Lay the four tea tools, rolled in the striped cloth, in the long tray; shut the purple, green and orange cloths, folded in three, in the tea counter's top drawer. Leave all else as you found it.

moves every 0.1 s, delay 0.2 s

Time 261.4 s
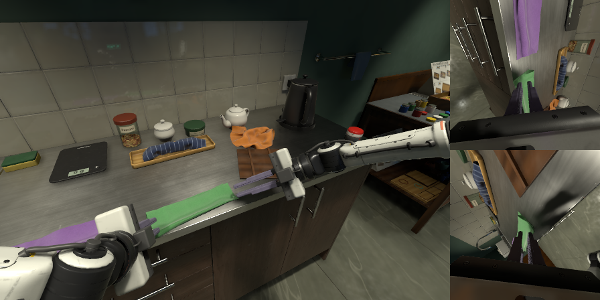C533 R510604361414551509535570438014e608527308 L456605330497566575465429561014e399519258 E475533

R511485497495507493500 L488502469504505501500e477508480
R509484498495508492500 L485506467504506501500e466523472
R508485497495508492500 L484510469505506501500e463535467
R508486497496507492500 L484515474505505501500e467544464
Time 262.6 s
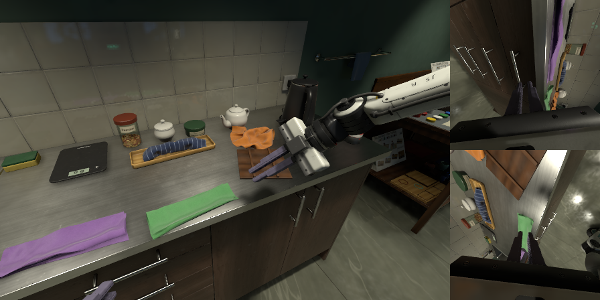C533 R520587357435574516536549421014e599494296 L434628305505548588478415548014e373558216 E475533

R501490499498502495500 L488517506502500500500
R502493499499501496500e494492495 L492512506
R501495499499500498500e500498497 L496507504
R500497500499500499500e500500499 L498504502501500501500
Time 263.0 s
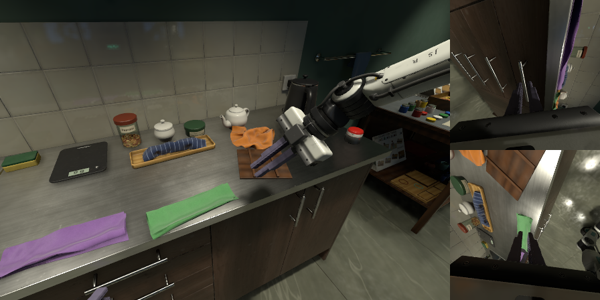C533 R521583356440579516538545419014e594487293 L429635307506546589478414546014e374562213 E475533

hold
L499500500500500500500
hold
L500500500
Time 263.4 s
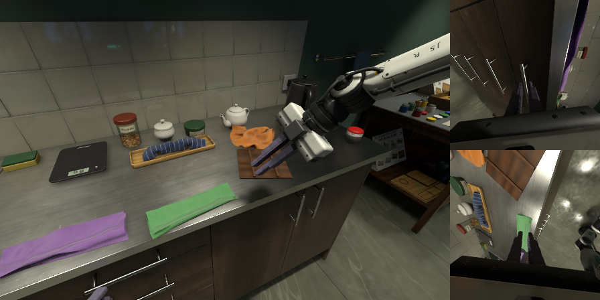C533 R521582356441579515538544418014e593486293 L429636307505545589479413545014e374562213 E475533

E508505
E532521
E563542
E587559
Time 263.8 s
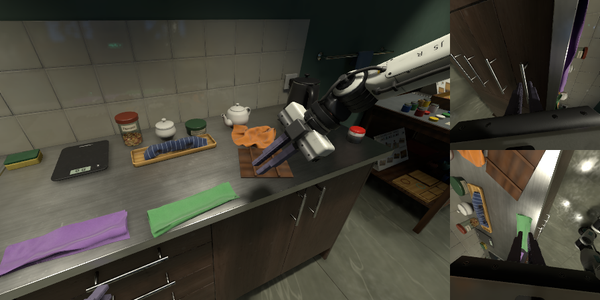C535 R526581356442579517535544417014e596486290 L432635310509545589481413546014e373562218 E477535

E593564
E578553
E548533
hold
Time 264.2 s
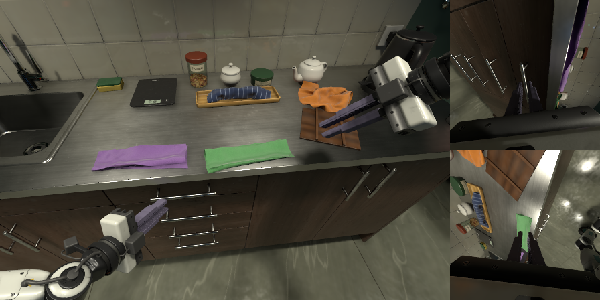C549 R569577341452579537502544410014e611482254 L465631332540545580499413550014e377557268 E498549

hold
hold
hold
hold
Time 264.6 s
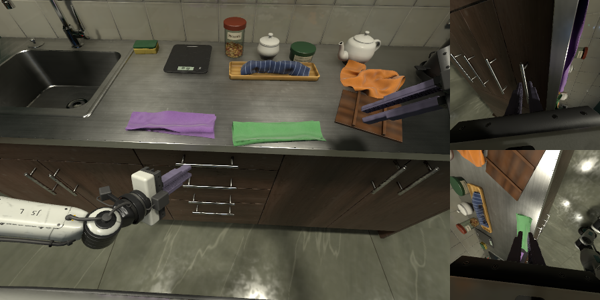C552 R577576336455579541495544410014e612481246 L473630335546545576503413550014e380556278 E503552

hold
L500500501500501500516
L501501502500502499500
L502502504500503498500
L503503505500504497500
L504504506500506496500
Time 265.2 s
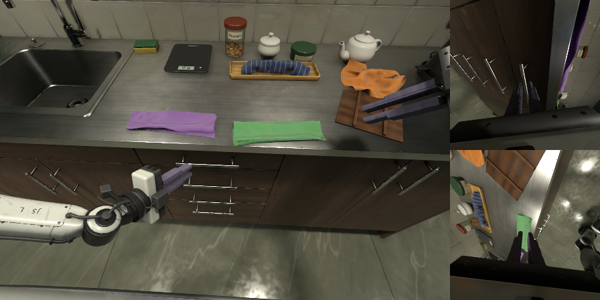C552 R577576336455579541495544410014e612481246 L474630337550544574503413550030e380556278 E503552

L505505507500508496500
L506505508499509495500
L506505509499509495500
L506507509500506497500
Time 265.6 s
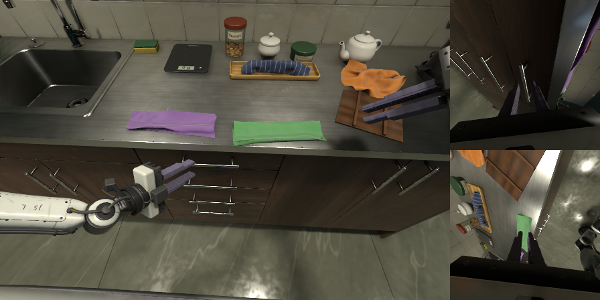C552 R577576336455579541495544410014e612481246 L476632339560541569502413550030e379557276 E503552

L507507509
L508505508500501499500
L508504508
L506503506
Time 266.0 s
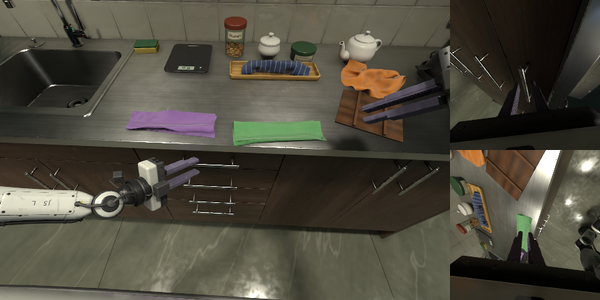C552 R577576336455579541495544410014e612481246 L479635343565539565503413550030e381560278 E503552

L505503505e506499508
L503502503e505499506
L502501502
hold
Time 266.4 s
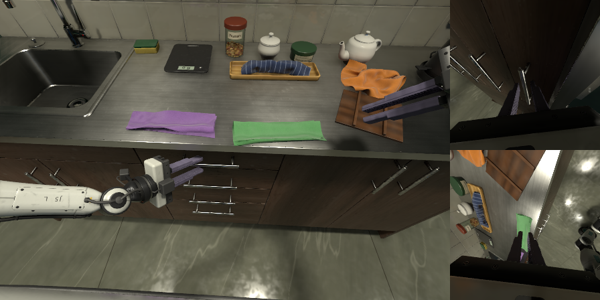C552 R577576336455579541495544410014e612481246 L481636346566539565502413550030e384561280 E503552

R500500499 L500500500
hold
hold
L500500500500500500470
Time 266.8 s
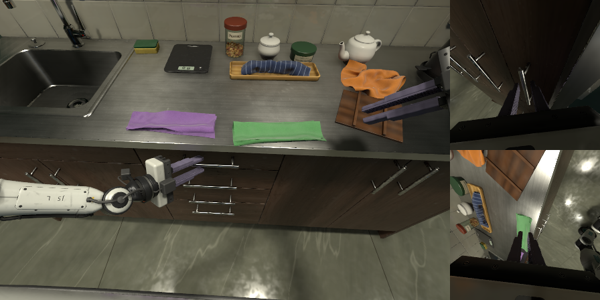C552 R577576335455579541495544410014e612481246 L481636346565539565503413550030e384561281 E503552

hold
hold
hold
hold
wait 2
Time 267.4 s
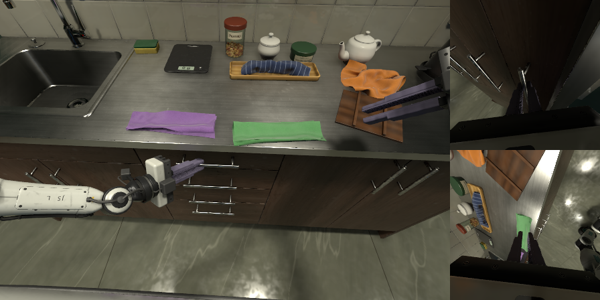C552 R577576335455579541495544410014e612481245 L481636346565539565503413550011e384561280 E503552

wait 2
L500500499
L500500497
L500500495
L500500492
L499500489
L499500486
L499500483
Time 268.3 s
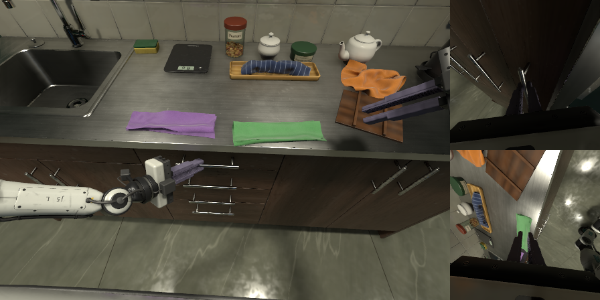C552 R577576335455579541495544410014e612481245 L481636345565539565503413550011e384561280 E503552

L499500479499500500500
L499500476497500500500
L499500473496500500500
R500500500 L499500472496500500500
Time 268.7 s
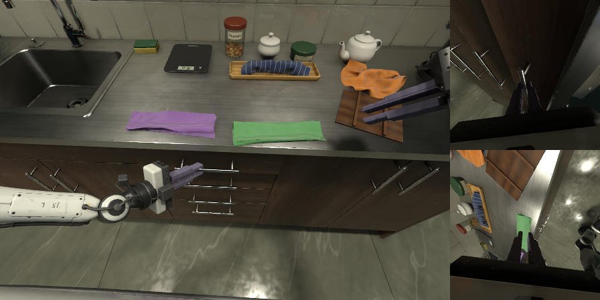C552 R577576335455579541495544410014e612481245 L481636337565540565503414551011e382561277 E503552

L499500471496500500500e493495494
L499500470495501500500e493494494
L499500469493501500500e492494492
L499501469491501499500e492493492
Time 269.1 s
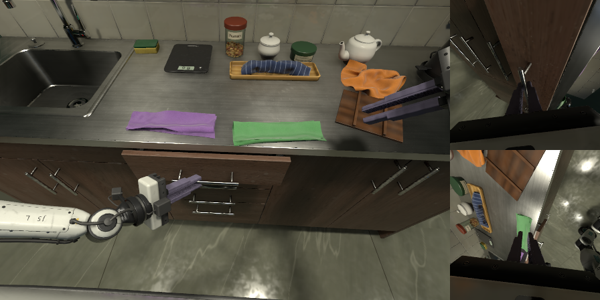C552 R577576335455579541495544410014e612481245 L480636327564544563503417555011e379559274 E503552

L499501468490501499500
L499501467490501499500
L499501467489501499500e491496487
L499501467489501499500e491496487
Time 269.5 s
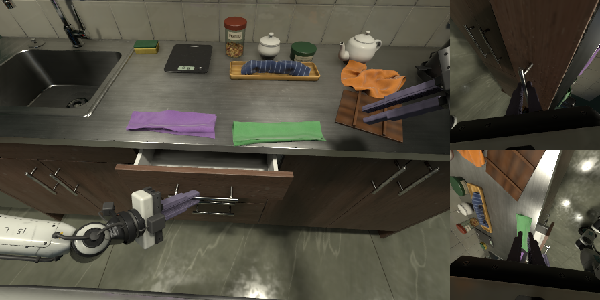C552 R577576335455579541495544410014e612481245 L480637314565551557504424565011e376557271 E503552

L499501469490501499500e494497489
L499501471491501499500e494498488
L500501472492501499500e494500487
L500502473492501499500
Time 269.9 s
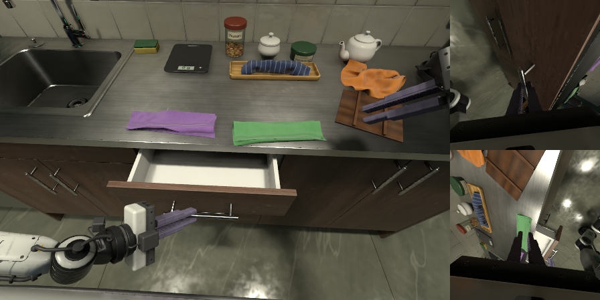C552 R577576335455579541495544410014e612481245 L479637301565559548504434575012e372555266 E503552

L500502475492501499500
L500502478493500499500
L500502483495500500500
L500502486495500499500
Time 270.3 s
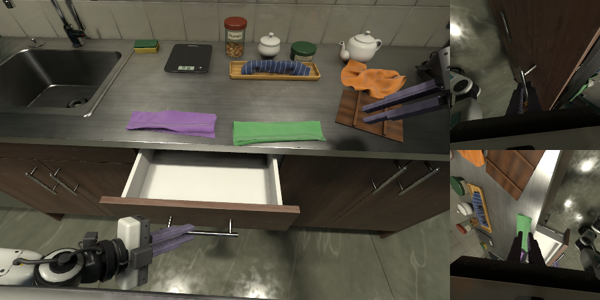C552 R577576335455579541495544410014e612481246 L478637290566563541505442581011e370554262 E503552

L501502490e498502494
L501502493497500499500e498502494
L501502496
hold
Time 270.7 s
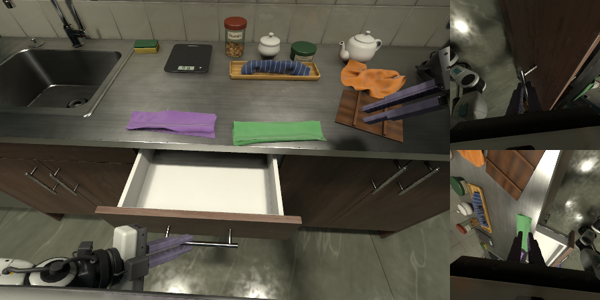C552 R577576335455579541495544410014e612481246 L478637286566565538505445584011e369554260 E503552

hold
hold
L501502497
L501502496497500499500
L501502493496500499500
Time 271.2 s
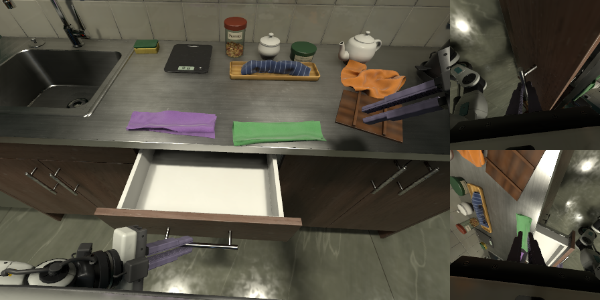C552 R577576335455579541495544410014e612481246 L478637285566565538505446584011e369554260 E503552

L501502491495500499500
L501502487494501499500
L501502486492501498500
L501502485492501498500
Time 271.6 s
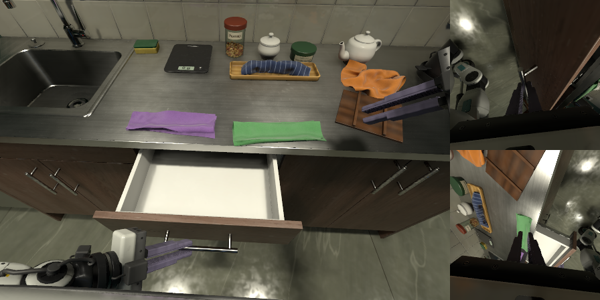C552 R577576335455579541495544410014e612481246 L478637282566566534505450587012e369553259 E503552

L501502486493500498500
L501502488493500499500e499500497
L501502490494500499500e499500498
L501502494496500499500e500502497
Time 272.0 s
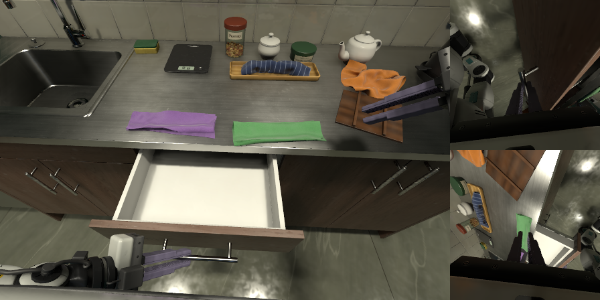C552 R577576335455579541495544410014e612481246 L478637277567569527505459591012e368551258 E503552

L501502496497500499500e500501499
hold
hold
hold
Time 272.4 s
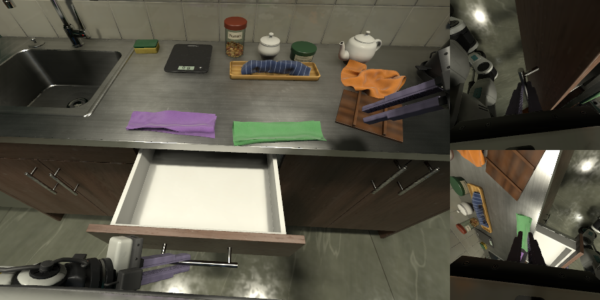C552 R577576335455579541495544410014e612481246 L478637275568569525505462592012e368551257 E503552

R501499500500501501500
R502497501500503502500
R504495503501507505500
R506492505501510508500
R508489507501513511500
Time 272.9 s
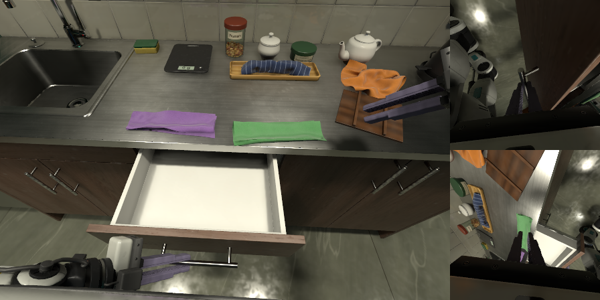C552 R578575336455578543491544410014e613481244 L478637275568569525505462592011e368551257 E503552

R510487508500516514500
R511485509500519517500
R513484510500521520500
R514483510499522523500
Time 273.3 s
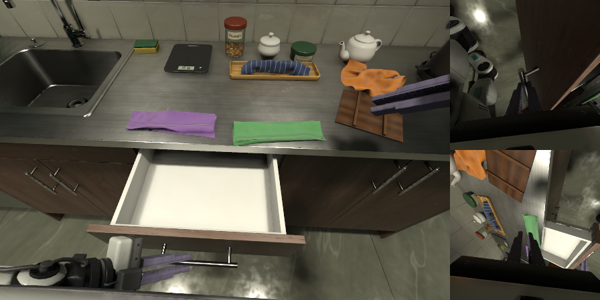C552 R582570339451569553464540416014e619485237 L478637275568569525505462592011e368551257 E503552

R516483510498523527500
R516484510497524531500
R515485511496525535500e522537478
R512487511495524538500
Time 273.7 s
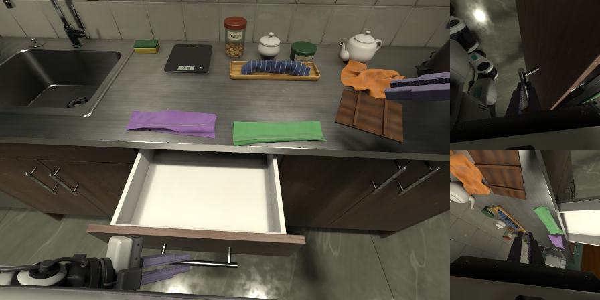C552 R588563343450552569427517434014e627495229 L478637275568569525505462592012e368551257 E503552

R508490511494521541500
R503494512492519544500
R497497514490517547500e513550497
R490499515488514549500e510553503
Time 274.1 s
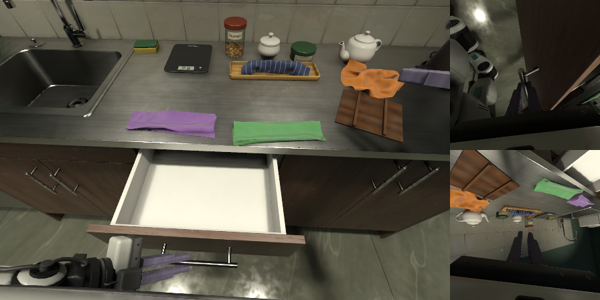C552 R593558349453526584417454468014e634513223 L477637275568569525505462592011e367551257 E503552

R480500517486510550500e508554509
R469500518484506550500e502553517
R456500519482502550500e499549524
R443499517480498548500e493545534
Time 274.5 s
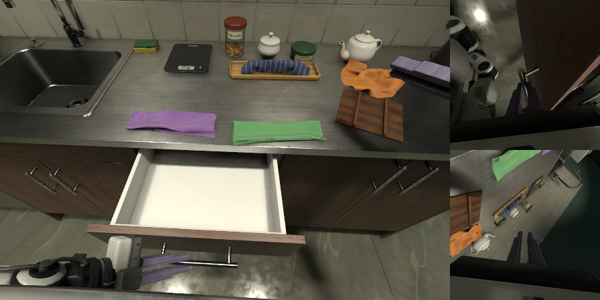C552 R586557355454510588462408491014e637536226 L477637275568569524505462592011e367551257 E503552

R429494514479493546500
R424496510476490540500
R439508513474493525500
R467527519474498506500e487503538
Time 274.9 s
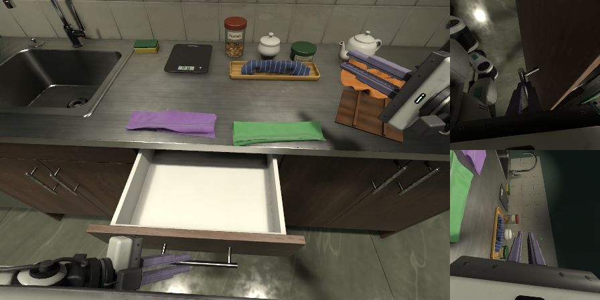C552 R559557362445501583532408522014e633555243 L478637275568569525505462592011e368551257 E503552

R488540519475501493500e490490534
R497540515476502487500e490487531
R499536508477501485500e489487529
R501531502478500484500e488483529
